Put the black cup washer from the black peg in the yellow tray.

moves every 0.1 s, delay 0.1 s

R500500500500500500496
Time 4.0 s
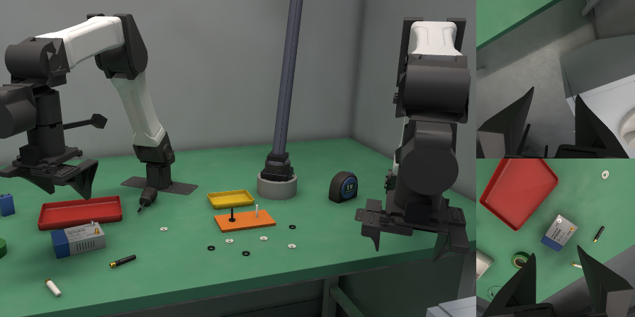C519 R422584446502600503594499466075 L562586397500600502594501467075

R507500502500499500500
R517501505500496500491
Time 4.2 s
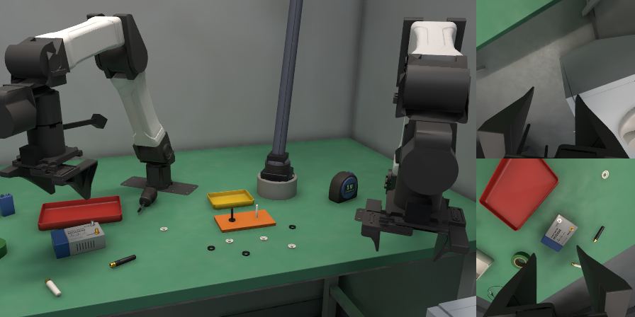C519 R424585446502600503594499467064 L562586397500600502594501467075

R532500511499494499500
R546498516498491499492
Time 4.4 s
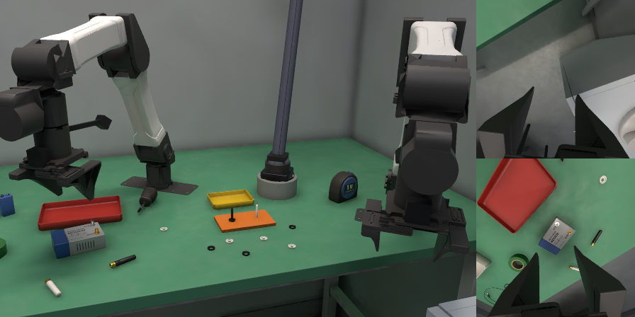C519 R428586448502600504596499471064 L561586397500600502594501467075

R554497518498489499500
R555498519498489499492
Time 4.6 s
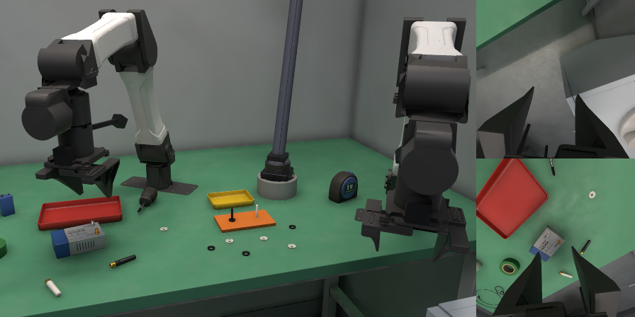C519 R442585452503600503598498480048 L562586397500600502594501467075

R555499519499489499500
R556499519499489499492
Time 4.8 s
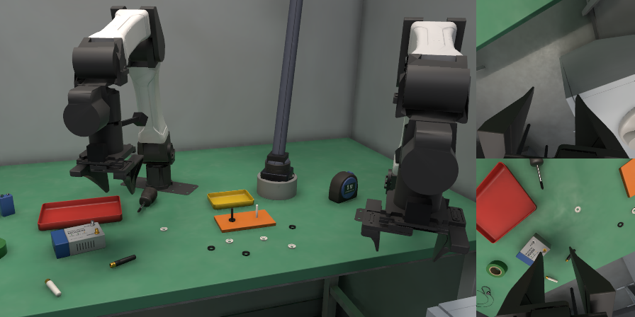C519 R450585455503600502599497486048 L562586397500600502594501467075

R558499518499489499500
R557500520499489498493
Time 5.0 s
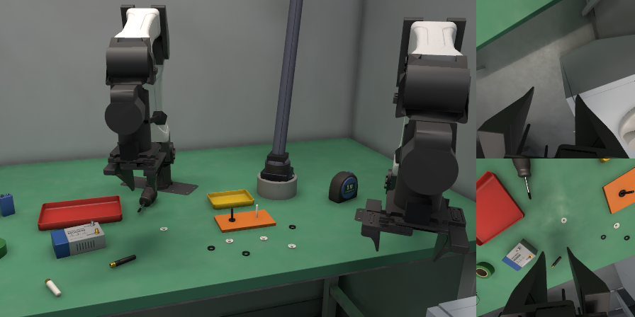C519 R464586459503600502600497496033 L562586397500600502594501467075

R557503521499489498500
R556506521499489499497
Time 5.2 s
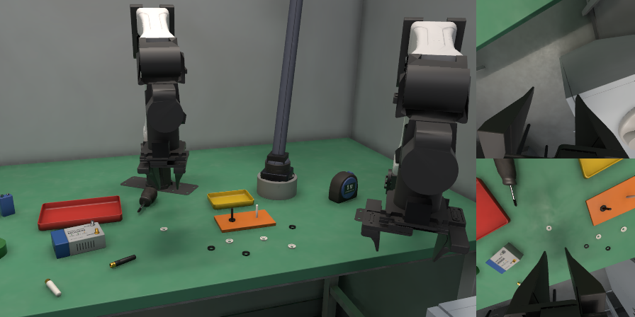C519 R475587463504600502600496504030 L562586397500600502594501467075

R554508521499489499500
R551511522499489499500
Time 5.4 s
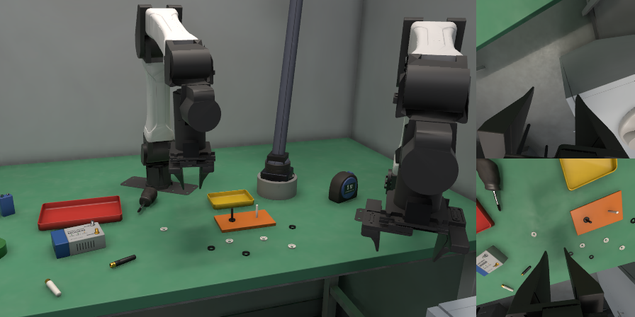C519 R483588465504600501599495510030 L561586397500600502594501467075

R544515520500490499500
R536521517501492500500
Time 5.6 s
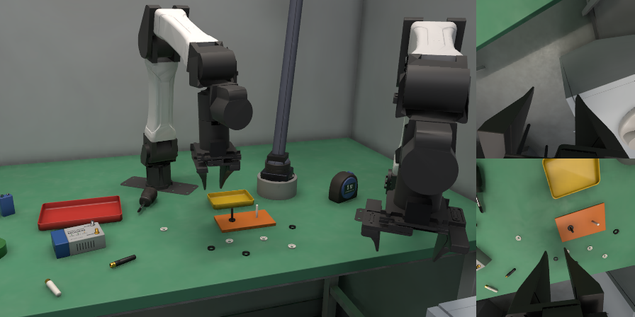C519 R494590470506600500598494518030 L562586397500600502594501467075

R524523513501494500500
R513522509501495500500
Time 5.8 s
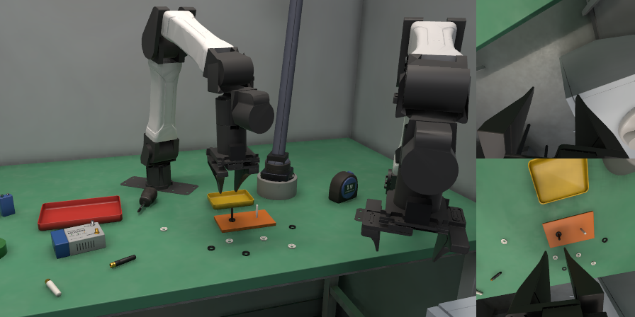C519 R498595472506600500597494522030 L562586397500600502594501467075

R505515506501496500500
R502509503
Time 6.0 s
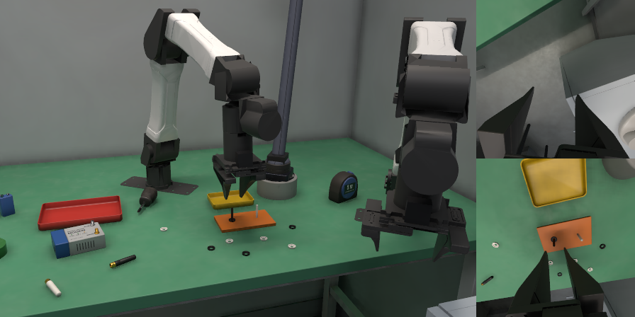C519 R499596472506600500597494524030 L562586397500600502594501467075

hold
hold
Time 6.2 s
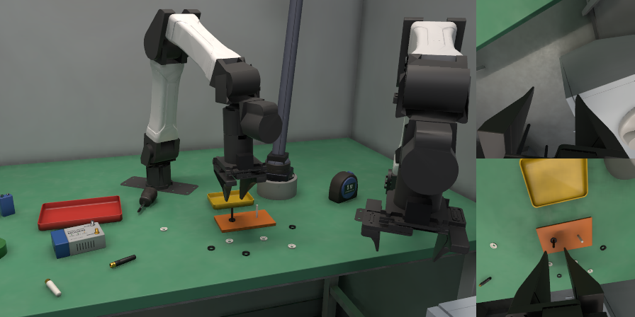C519 R499597472506600500597494524030 L562586397500600502594501467075

R500505502502499501500
R498512499502500502500
R496518496502500503494
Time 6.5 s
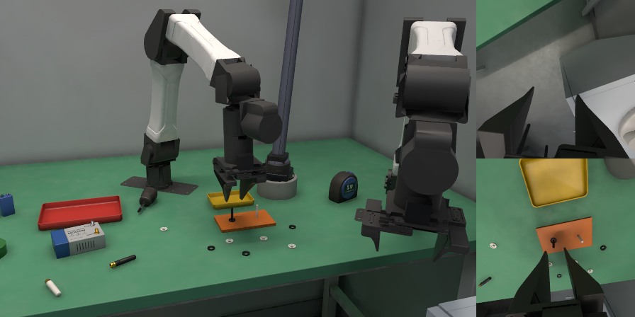C519 R498598472505600501597495524030 L562586397500600502594501467075

R496522497502499503500
R496523499502500502500
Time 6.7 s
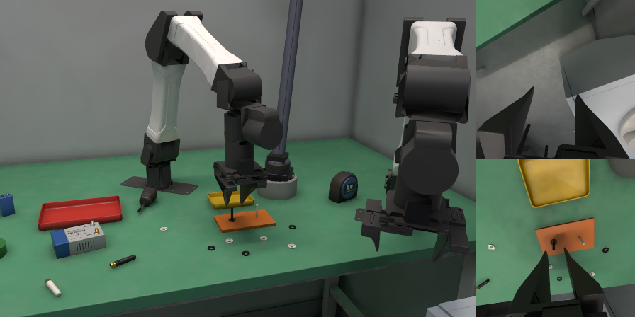C519 R498602471504600502597496524024 L562586397500600502594501467075

R497520501502500502500
R497517501
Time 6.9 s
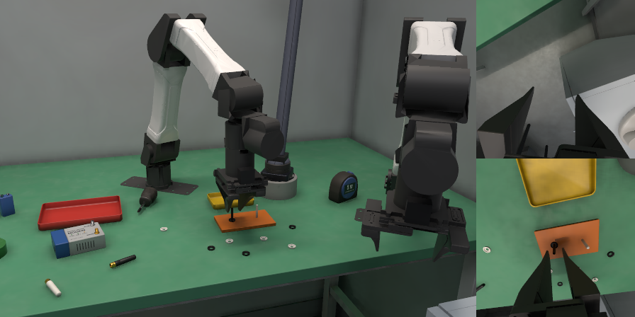C519 R498605471503600503597496524024 L562586397500600502594501467075

R498512501
R498509501
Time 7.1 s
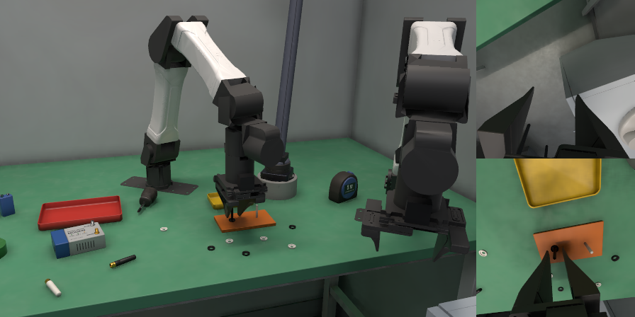C519 R498607471503600503597496524024 L562586397500600502594501467075

hold
hold
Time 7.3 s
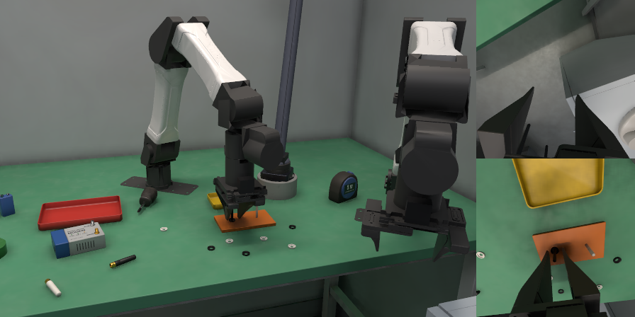C519 R498608471503600503597496524024 L562586397500600502594501467075

hold
R497506500
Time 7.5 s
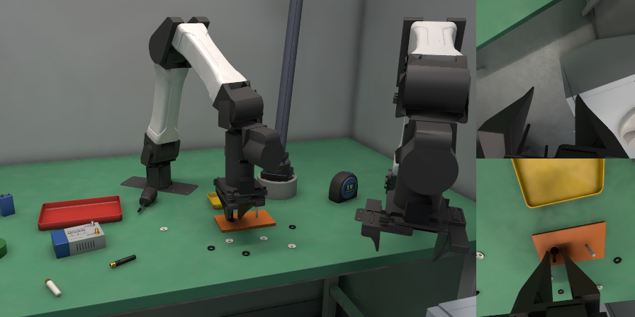C519 R498608471503600503597496524024 L562586397500600502594501467075

R496508500501500501496
hold
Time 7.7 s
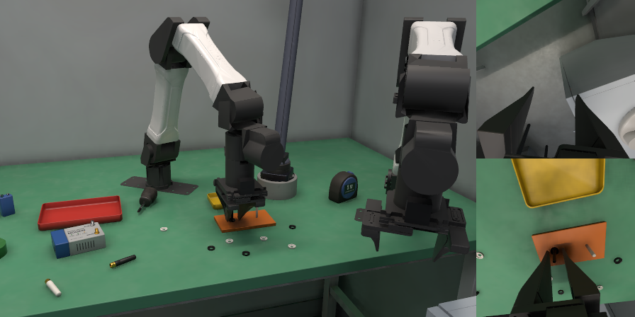C519 R498608471503600503597496524020 L562586397500600502594501467075

R497505500501500501496
hold
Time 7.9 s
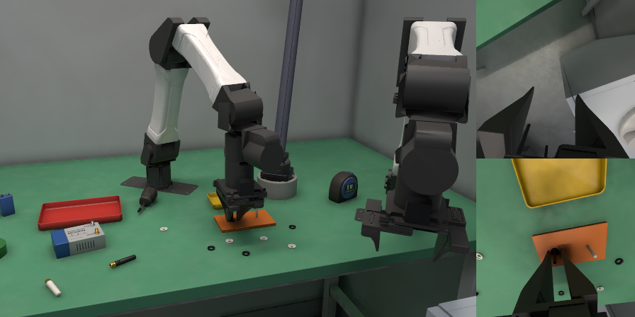C519 R498608471503600503597496524016 L562586397500600502594501467075

R497505500501500501496
hold
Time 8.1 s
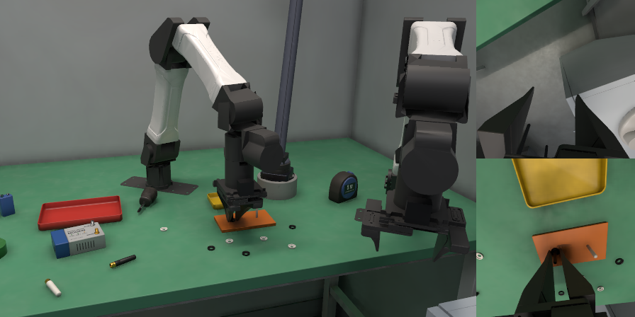C519 R498608471503600504597496524014 L562586397500600502594501467075

R498505500501500501496
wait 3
R499498499499500500500
R500490498
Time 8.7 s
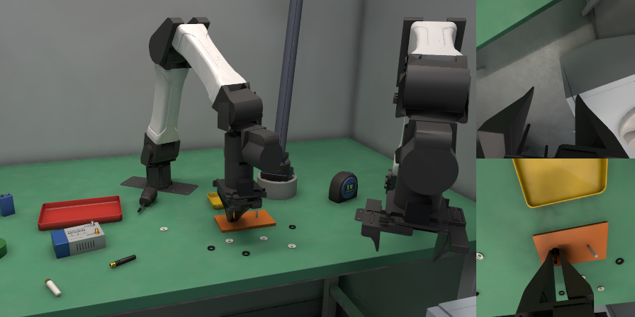C519 R498608471503600503597496524014 L562586397500600502594501467075

R500484498499500499500
R501479498498500499500
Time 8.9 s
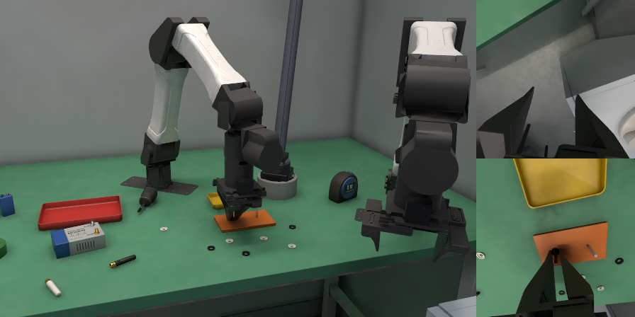C519 R497606471502600504597497524014 L562586397500600502594501467075

R501476498
R500476497
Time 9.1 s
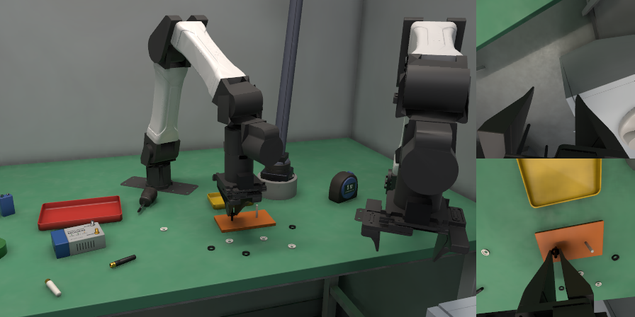C519 R497603471503600503597497524014 L562586397500600502594501467075

R500479498
R500482498
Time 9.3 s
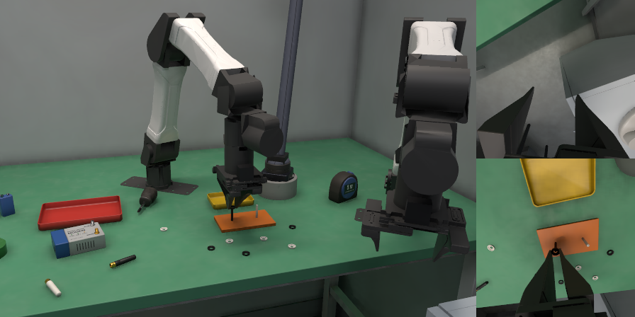C519 R497599471503600503597496524014 L562586397500600502594501467075

hold
R501492498
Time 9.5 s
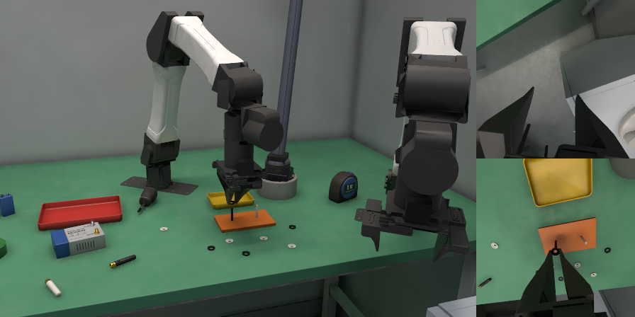C519 R497597471503600503597496524014 L562586397500600502594501467075

hold
hold
R500496510
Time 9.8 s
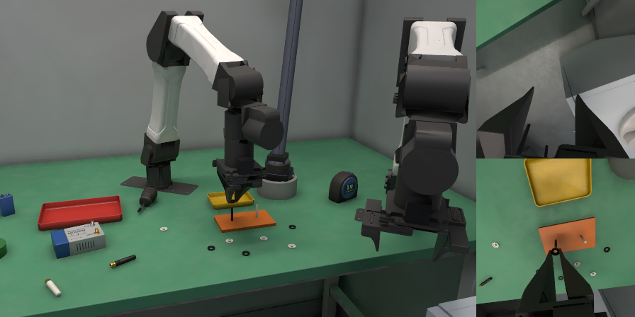C519 R497597471503600504597496524014 L562586397500600502594501467075

R500496524
R499496539500500500500
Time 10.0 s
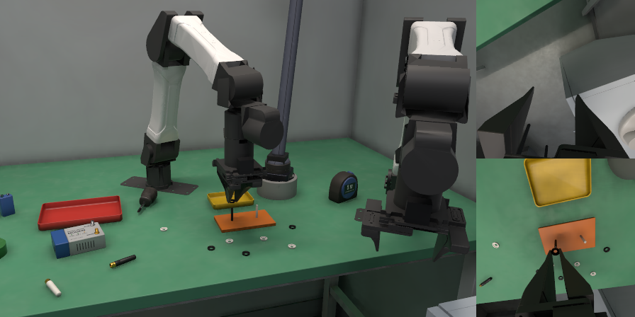C519 R498597475503600503597496524014 L562586397500600502594501467075

R499497548
R498503553
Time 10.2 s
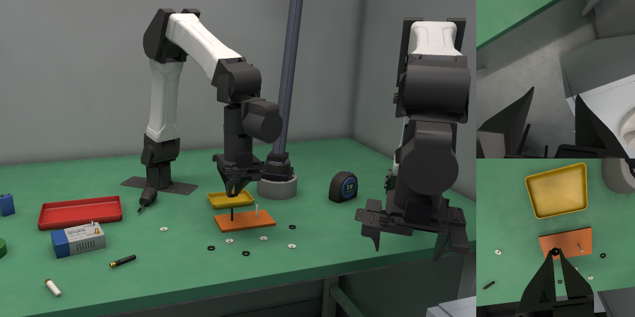C519 R498596484503600503597496524014 L562586397500600502594501467075

R497510552
R496521539501500501500
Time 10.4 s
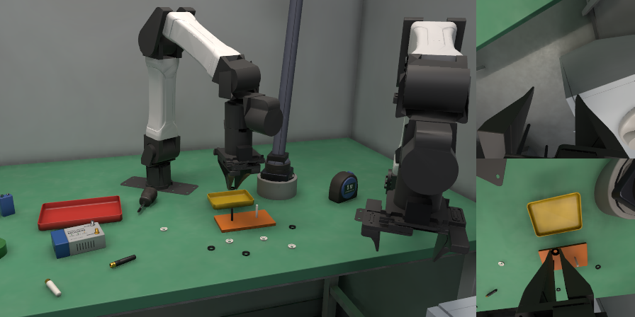C519 R497597493503600504597496525014 L562586397500600502594501467075

R496529523502500502500
R498528511
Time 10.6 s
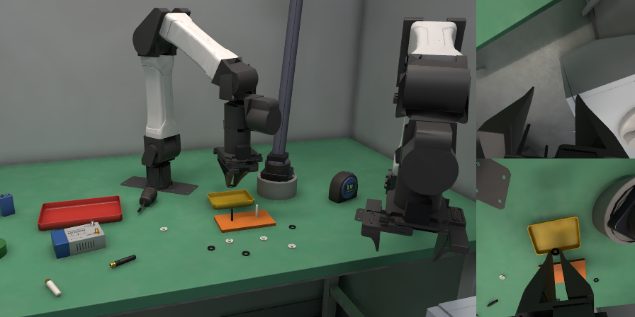C519 R497602499502600504597497525014 L562586397500600502594501467075

R499521505
R500513503
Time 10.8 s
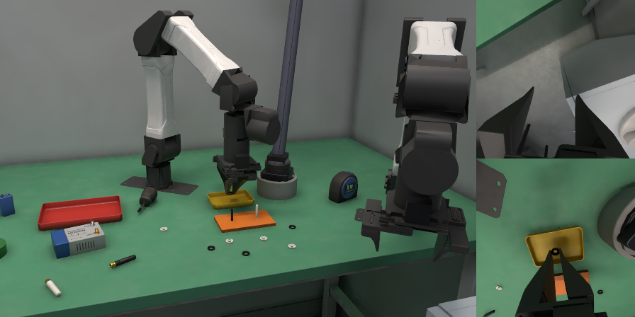C519 R496606500502600505597497525014 L561586397500600502594501467075

R499508503
R499505503
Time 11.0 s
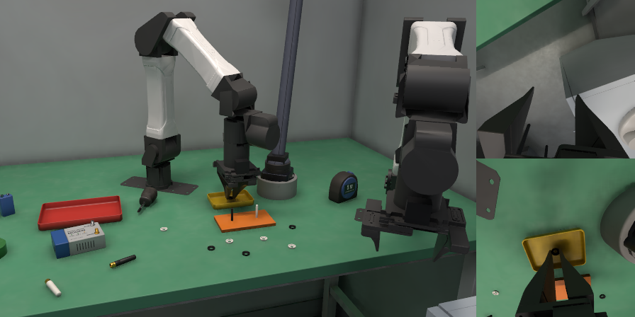C519 R497608501502600505597497525014 L562586397500600502594501467075

hold
hold
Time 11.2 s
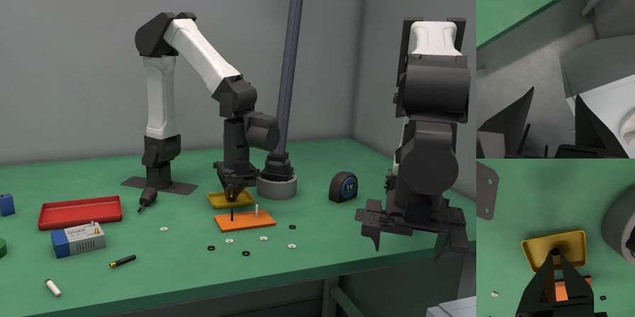C519 R496608501502600505597497525014 L562586397500600502594501467075

hold
R499504502
R498504503501500501510
R499504503501500501506
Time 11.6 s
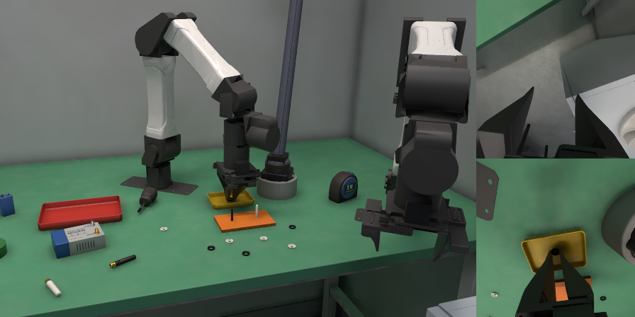C519 R496609501502600505597497525014 L562586397500600502594501467075

R499503502
hold
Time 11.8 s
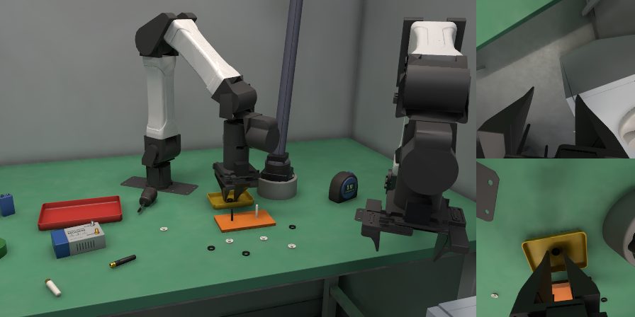C519 R496609501501600505597497525020 L562586397500600502594501467075

R499501502500500501504
R500493502
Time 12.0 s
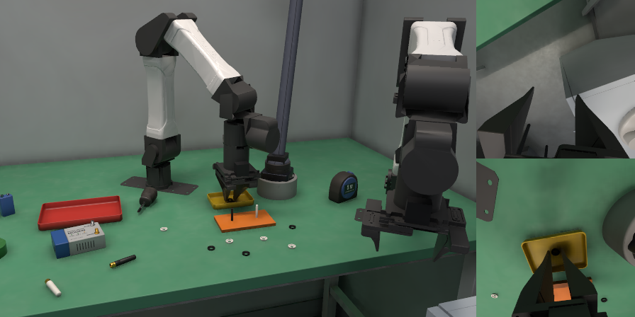C519 R496609501501600505597497525021 L562586397500600502594501467075

R500484501500500500508
R502469499
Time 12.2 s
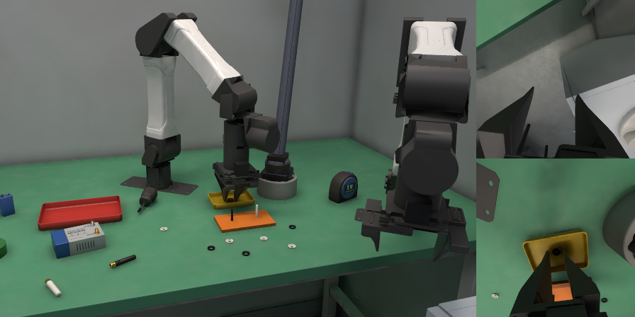C519 R496608502500600506597499524032 L562586397500600502594501467075

R504459497499500499508
R504457497
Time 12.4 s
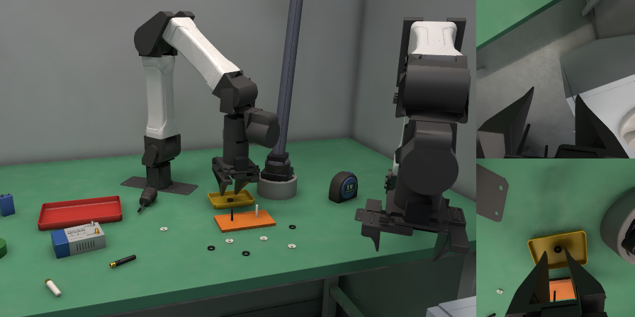C519 R496600501500600506597499524040 L562586397500600502594501467075

R502462499
R500471500
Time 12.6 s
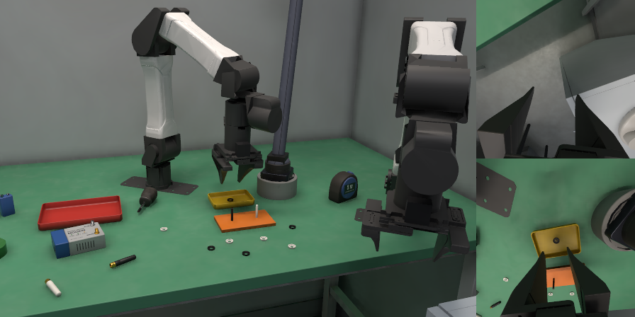C519 R496592501500600506597499524040 L562586397500600502594501467075

R500480499
R500488500
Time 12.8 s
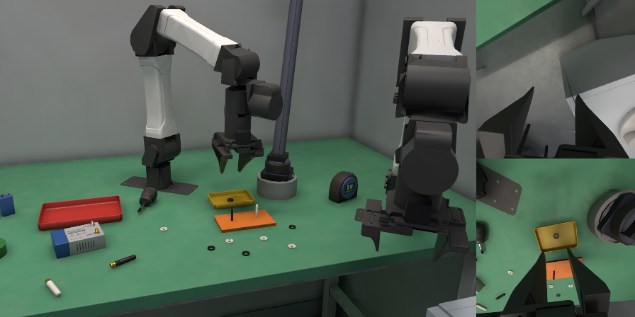C519 R496589501500600506597499524040 L562586397500600502594501467075

hold
R501496499
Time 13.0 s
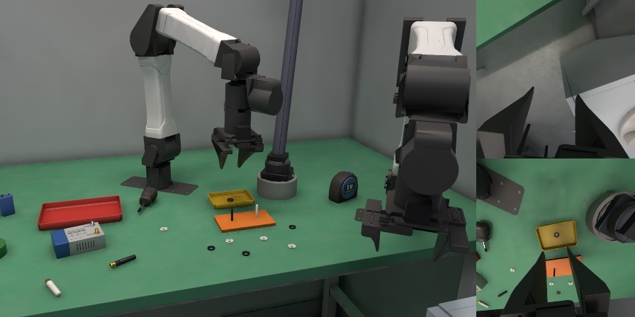C519 R496588501500600506597499524040 L562586397500600502594501467075

hold
hold
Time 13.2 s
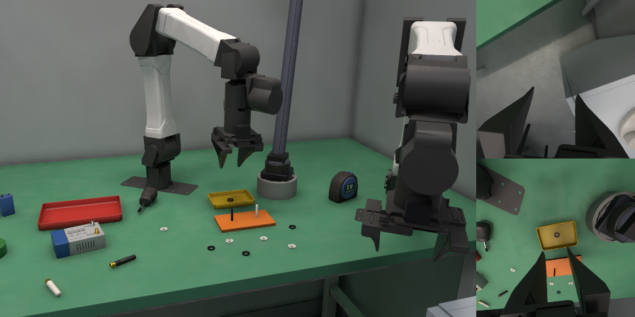C519 R496588501500600506597499524040 L562586397500600502594501467075

hold
hold
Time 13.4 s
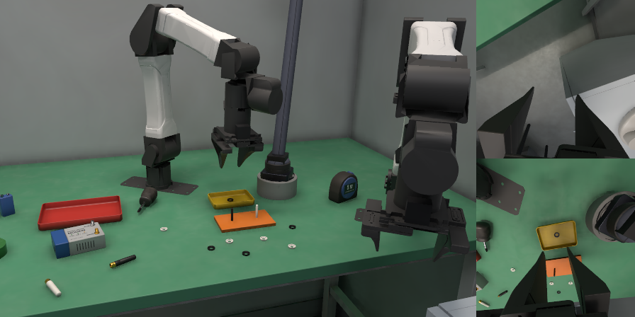C519 R496588501500600506597499524040 L562586397500600502594501467075

hold
hold
